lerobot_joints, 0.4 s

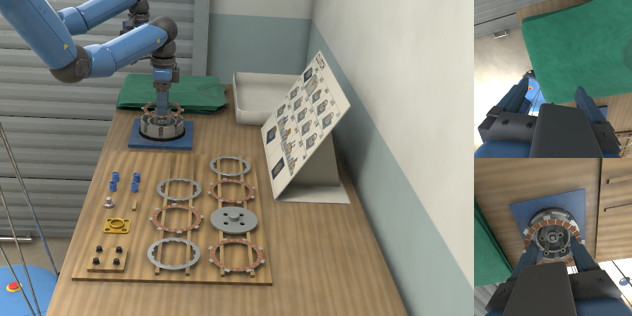R joints -29 28 72 0 -101 50, 537 37 96, 0 0 -100, -36 -93 0, 68. L joints 16 24 86 0 -111 30, 553 352 137, 0 0 -100, 72 -70 0, 94. Torso joints 735. Base. Camera 43 -1519 777, 38 80 -46, 91 -40 7
{"right_j1.pos": -29.1, "right_j2.pos": 28.1, "right_j3.pos": 72.5, "right_j4.pos": -0.1, "right_j5.pos": -100.7, "right_j6.pos": 50.1, "right_grip.pos": 72, "left_j1.pos": 16.0, "left_j2.pos": 24.2, "left_j3.pos": 86.3, "left_j4.pos": -0.2, "left_j5.pos": -110.6, "left_j6.pos": 29.8, "left_grip.pos": 100, "t1.pos": 735.4, "forward.pos": 0.0, "left.pos": 0.0, "turn_left.pos": 0.0}

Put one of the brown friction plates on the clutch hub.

{"right_j1.pos": -29.0, "right_j2.pos": 28.1, "right_j3.pos": 70.8, "right_j4.pos": -0.1, "right_j5.pos": -98.9, "right_j6.pos": 50.1, "right_grip.pos": 76, "left_j1.pos": 16.0, "left_j2.pos": 24.2, "left_j3.pos": 86.3, "left_j4.pos": -0.2, "left_j5.pos": -110.6, "left_j6.pos": 29.9, "left_grip.pos": 100, "t1.pos": 735.4, "forward.pos": 0.1, "left.pos": -0.1, "turn_left.pos": 0.0}
